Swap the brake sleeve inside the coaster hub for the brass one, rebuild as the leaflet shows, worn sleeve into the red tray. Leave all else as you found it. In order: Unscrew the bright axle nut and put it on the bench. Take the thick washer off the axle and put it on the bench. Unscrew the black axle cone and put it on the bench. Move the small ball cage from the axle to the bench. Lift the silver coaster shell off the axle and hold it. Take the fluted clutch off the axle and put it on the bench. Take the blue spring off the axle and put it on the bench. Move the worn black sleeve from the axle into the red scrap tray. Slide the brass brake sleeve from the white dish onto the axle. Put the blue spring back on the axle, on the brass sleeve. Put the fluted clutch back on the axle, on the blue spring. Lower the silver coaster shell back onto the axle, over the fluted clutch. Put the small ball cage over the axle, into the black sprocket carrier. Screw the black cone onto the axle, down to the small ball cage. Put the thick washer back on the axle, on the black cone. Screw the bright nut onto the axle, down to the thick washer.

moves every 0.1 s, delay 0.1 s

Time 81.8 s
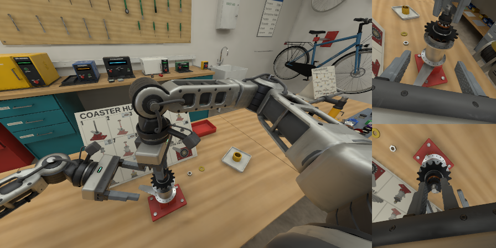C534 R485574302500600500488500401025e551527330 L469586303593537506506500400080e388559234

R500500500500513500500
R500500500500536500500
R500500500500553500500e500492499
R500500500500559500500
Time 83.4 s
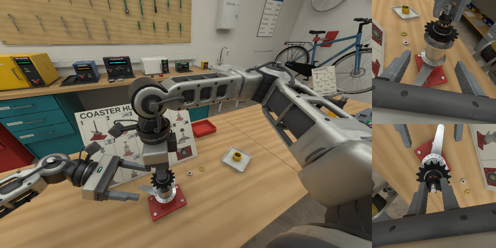C534 R485574302501600500493500600025e552520329 L469586303593537506506500400080e388559234

R500500500500559500500
R500500500500560500500
R500500500500560501500e502492498
R500500500500560501500
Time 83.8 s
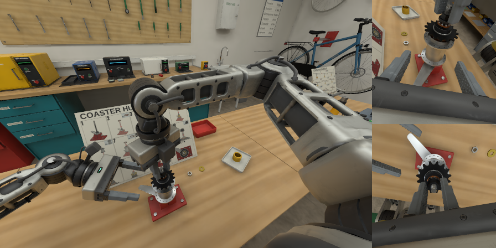C534 R485574302500600500572500569025e552517328 L469586303593537506506500400080e388559234

R500499500500559500500
R500500499500559499500
R500500500500560500500e499490497
R500500500500560500500
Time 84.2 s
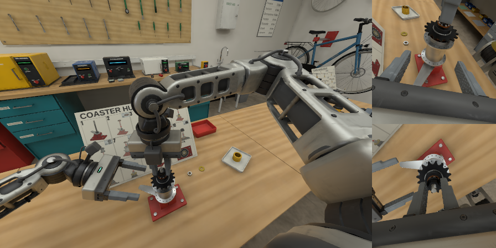C534 R485574302500600500598500479025e552513327 L469586303593537506506500400080e388559234

R500499500500547500500
R500500500500523500500
R500500500500506500476
hold
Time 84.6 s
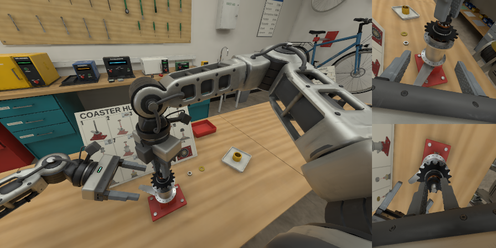C534 R485574302500600500580500440025e552511327 L469586303593537506506500400080e388559234

hold
hold
R500500500500487500500
R500500500500465500500
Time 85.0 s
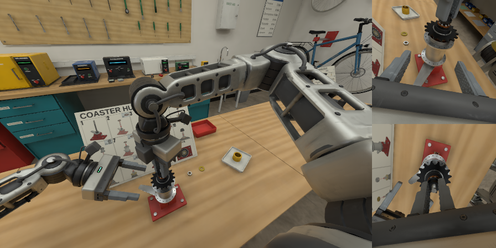C534 R485574302500600500581500442016e552511327 L469586303593537506506500400080e388559234

R500500500500448500500
R500500500500443500500
R500500500500442500500e499505501
R500500500500442500500
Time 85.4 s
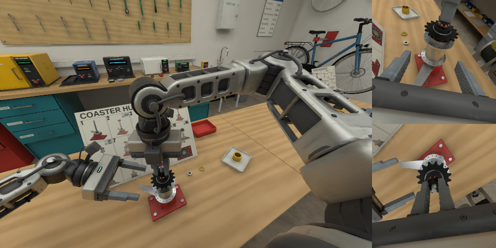C534 R485574302500600500599500511016e552514328 L469586303593537506506500400080e388559234

R500500500500442500500
R501500500500442500500
R501500500500442500500
R501500500500442500500e498504500
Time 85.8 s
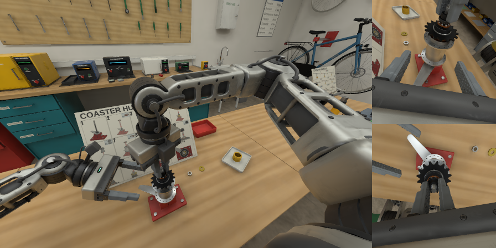C534 R485574302500600500557500582016e552517328 L469586303593537506506500400080e388559234

R501500500500442500500
R501500500500442500500
R501500500500442500500
R501500500500442500500
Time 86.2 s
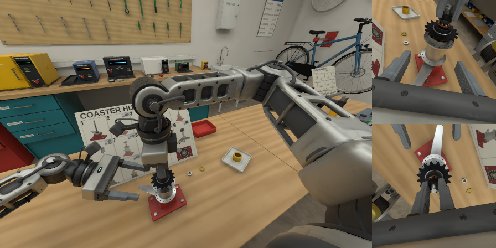C534 R485574302500600500466500594016e552520329 L469586303593537506506500400080e388559234

R501500500500442500500
R501500500500442500500e499502500
R501500500501441500500
R501499501501441500500
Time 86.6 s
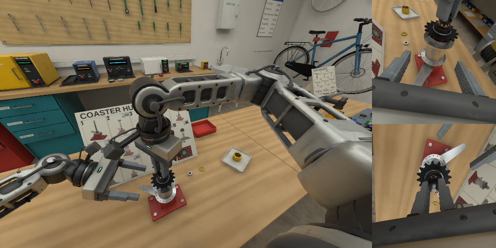C534 R485574302500600500411500546016e552522329 L469586303593537506506500400080e388559234

R501499501500442499500
R501498501500442499500
R500498501500442500500
R500497501500442500500e499501500
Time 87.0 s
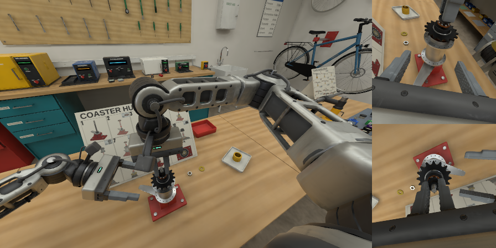C534 R485574302500600500411500454016e551526330 L469586303593537506506500400080e388559234

R500497500501442500500
R500499500501442500500
R500500500500455500500
R500500500500477500500
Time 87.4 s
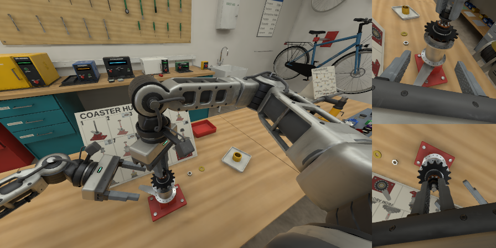C534 R485573302500600500469500405016e551527330 L469586303593537506506500400080e388559234

hold
hold
hold
R500491500
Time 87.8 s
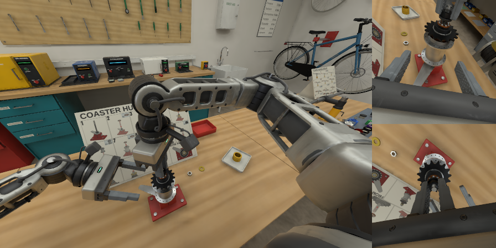C534 R485573302500600500475500403016e551527330 L469586303593537506506500400080e388559234

R500481500
R500475500
R503475501500501500500
R515481507500506499500
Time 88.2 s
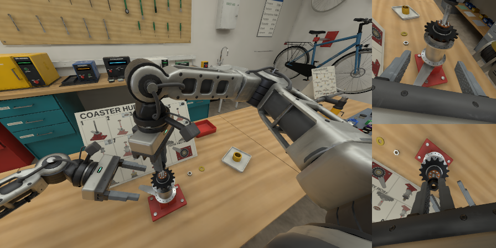C534 R485565302500600500475500403016e551524329 L469586303593537506506500400080e388559234

R530489515500512500500e534493496
R541498520500516500500
R545504521499518500500
R544513521499519499500
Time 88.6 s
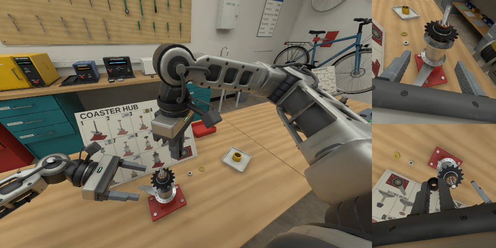C534 R498561309500600500458500409016e563521328 L469586303593537506506500400080e388559234

R541521521500520499500
R537530518501521500500
R531536515501523500500
R525542512500522500500
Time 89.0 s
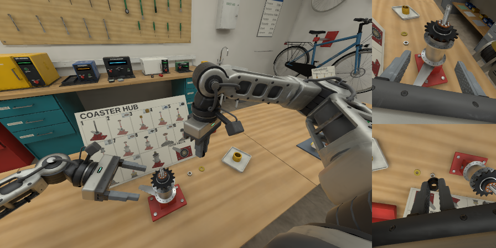C534 R516574318500600500429500430016e587530320 L469586303593537506506500400080e388559234

R519546510500520500500
R515549508500519500500
R512549506500519500500
R510549505500515500500e506511494
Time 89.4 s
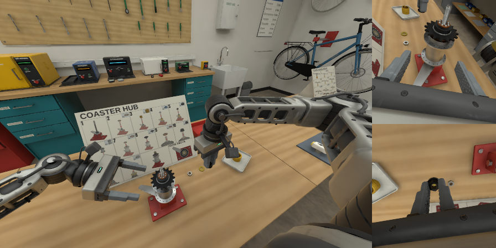C534 R522592321500600500413500450016e594535315 L469586303593537506506500400080e388559234

R507547504501510500500
R504538502501505500500
R502528500
R500519500
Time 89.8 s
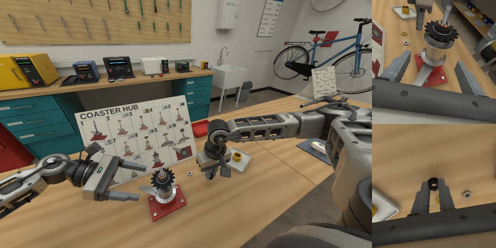C534 R525611322500600500408500462016e595541314 L469586303593537506506500400080e388559234

R500514500
R500507500
R500502500500500500510
R500500500500500500508
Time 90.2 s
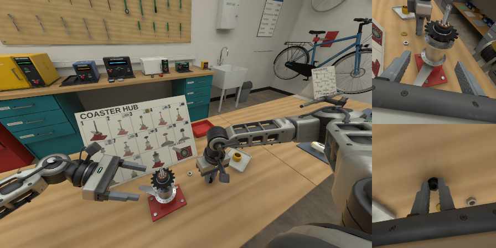C534 R525615322500600500408500461027e595542314 L469586303593537506506500400080e388559234

hold
hold
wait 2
R500489500
R500477500500500500514
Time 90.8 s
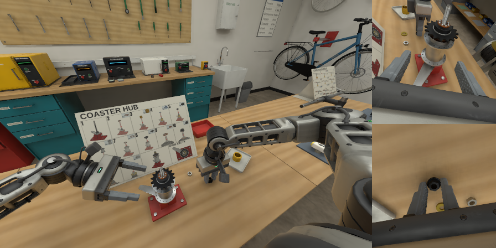C534 R525615322500600500408500461024e595542314 L469586303593537506506500400080e388559234

R498464499
R495455498
R491450496
R488449494e490483509
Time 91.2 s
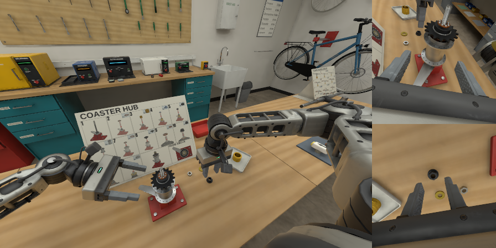C534 R524601322500600501408500462038e596538314 L469586303593537506506500400080e388559234

R486450493
R484451492
R478454489
R472459486
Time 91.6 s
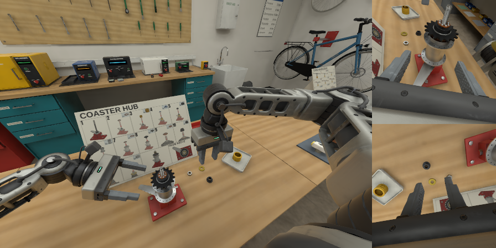C534 R518576319500600501408500461038e588529320 L469586303593537506506500400080e388559234

R465466483
R460473481
R456483479e450482515
R455491478
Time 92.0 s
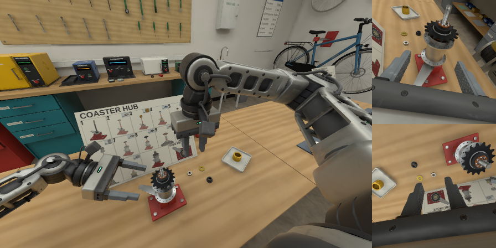C534 R502563311501600501408501461038e568522327 L469586303593537506506500400080e388559234

R458501480
R464510483
R477521489
R490528495
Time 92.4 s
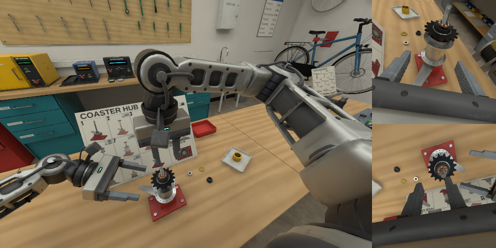C534 R487564304501600501408501462038e553521329 L469586303593537506506500400080e388559234

R498526499
R500520500
R500515500
R500512500
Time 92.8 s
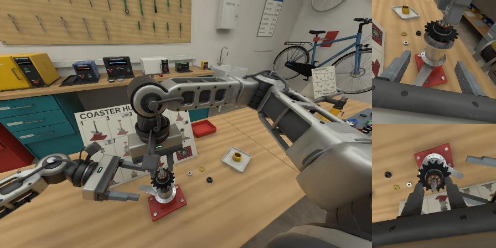C534 R485574302501600500408501461038e551526330 L469586303593537506506500400080e388559234

R501507500
R501503500
hold
hold
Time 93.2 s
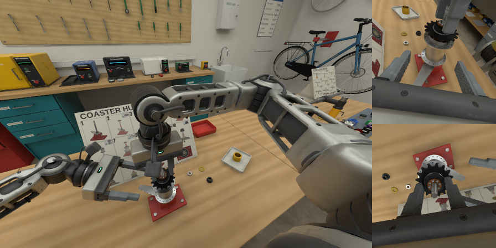C534 R485577302500600500408500461038e551528330 L469586303593537506506500400080e388559234

R500500500500500500476
hold
hold
hold
hold
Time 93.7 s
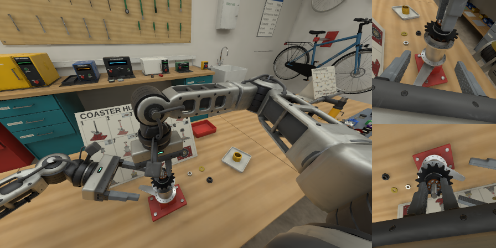C534 R485578302500600500408500461024e551528330 L469586303593537506506500400080e388559234

hold
R500490500
R500480500
R500474500
R501473501
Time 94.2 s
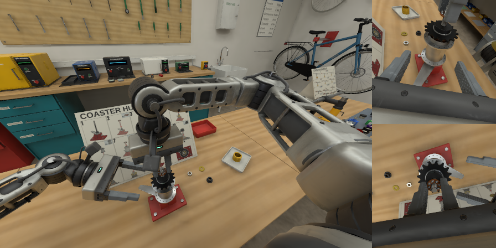C534 R485572302500600501408501461024e551526330 L469586303593537506506500400080e388559234

R507475504
R516479508e517488497
R529488514
R540498519
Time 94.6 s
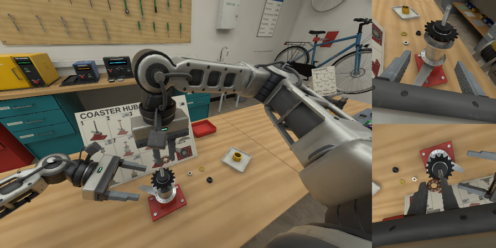C534 R489562305500600501408500461024e554521329 L469586303593537506506500400080e388559234

R546506522
R547511522
R544518521
R542524520 L502501500
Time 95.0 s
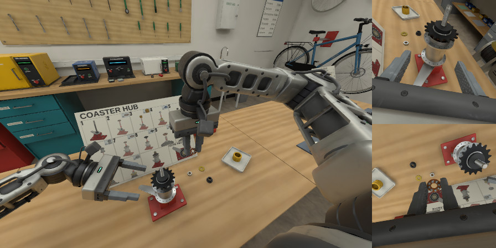C534 R511566315500600500408500461024e581526323 L469586303593537506506500400080e388559234

R539530519 L510502500
R535535517 L520504500
R531540515 L527505500
R528543514 L530506499
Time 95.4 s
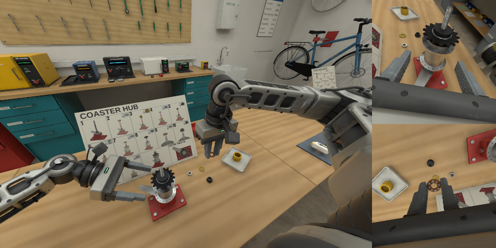C534 R526581322500600500408500461024e597533313 L476587303593537506506500400080e390560237

R526544513 L531505499e509502514
R525544513 L530506500
R521545511 L522506500
R517546508 L513506500
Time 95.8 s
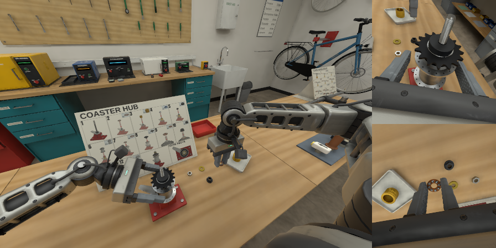C534 R536600328500600500408500461024e604536306 L488590303593537506506500400080e394562242

R510539504e502503498 L506506500
R504529502 L503508500
R500519501 L501509500
R500514500 L500509500
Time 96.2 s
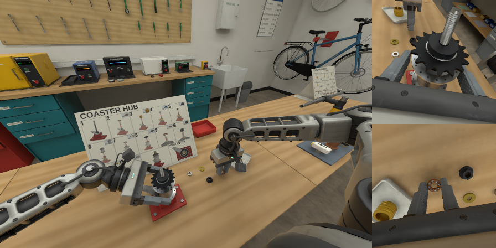C534 R539613329500600500408500461024e604538306 L490592303593537506506500400080e395563242

R500507499
hold
R500500500
R500500500500500500514 L500500500500500500460
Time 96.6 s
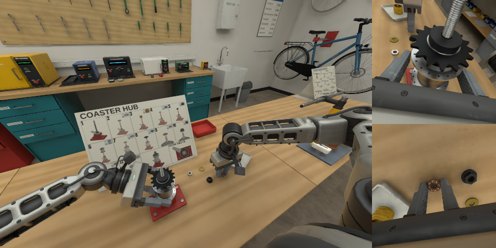C534 R539616329500600500408500461024e604539306 L490594303593537506506500400080e396564242

L500500500500500500460
L500500500500500500460
L499500500500500500490
L499500500500500500490
L500500500500500500490
hold
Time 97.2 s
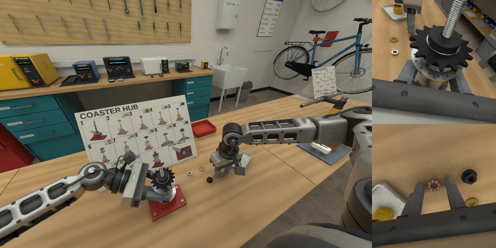C534 R539616329500600500408500461038e604539306 L490594303593537506506500400048e396564242

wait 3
R499489500 L500494500
R498478500499501500512 L500488500
R493472499499502500500 L500480500
R489474498496505499500 L500477500
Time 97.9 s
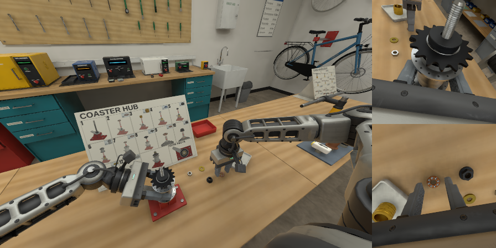C534 R538611329500600500408500462042e604538306 L490593303593537506506500400048e395563242

R486478496490513497500 L499472500
R484482495484521496500 L499468500
R479482493481525496500 L500467501
R474481493480525498500 L501468500
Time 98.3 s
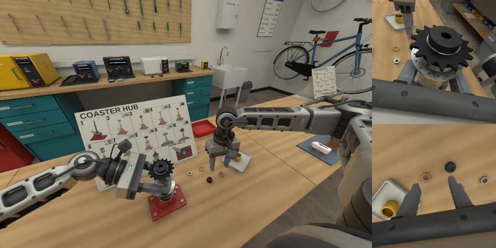C534 R533601327503599486402500479050e599537311 L490582303593537506506500400048e393558243

R472480493479525500500 L500469500
R471480493480526502500 L500468500e496482503
R470480493480526504500 L500469500e497481504
R470480493481525506500 L500469499
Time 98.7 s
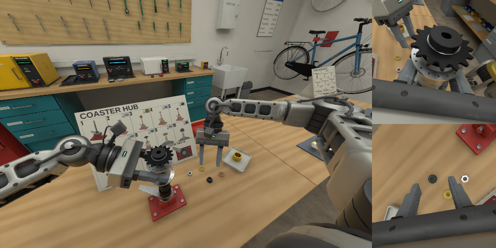C534 R520592324490589456402500522050e590538318 L490567303593537506506500400048e391549245

R471482494481525508500 L499470499
R472484493482525509500 L496471500
R474486492485523510500 L480481499
R474488490489519509500 L463492498
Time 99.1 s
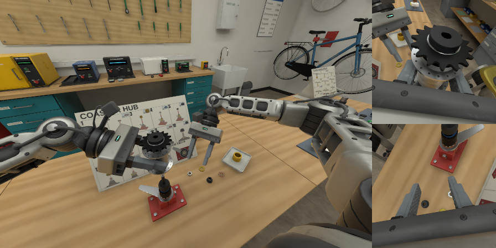C534 R507585321462572442417501555050e591540316 L489556302593537506506500400048e389544244

R473491487494511505500e500500500 L453500498
R473494483e492498506 L453504498
R475498480500500501500 L454506497
R478500478 L456506497
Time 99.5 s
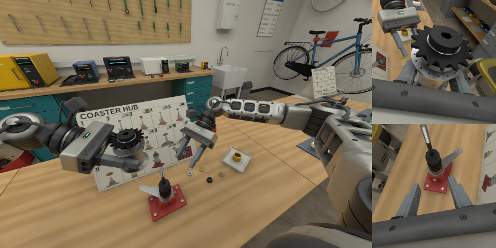C534 R498581316450565443425500566050e591540317 L472556302593537506506500400048e385545236

R481501479 L463505498e493498484
R484502483 L472504498
R491502490 L485502499
L495500499
